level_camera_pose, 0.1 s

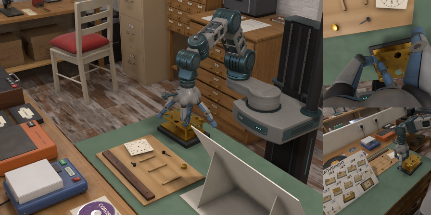R 91 798 1377, 0 100 0, 32 0 95, 3, tips 0 -11 158, 112 0 147, 0 11 157, -112 0 147. Base. Camera 1725, 0 47 88, 100 1 0
R523700594500600500532500595003t500500500i500500500m500500500r500500500 B500500500

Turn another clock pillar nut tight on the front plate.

R523699595500600500496500600007t500497500i509500493m500503500r490500493
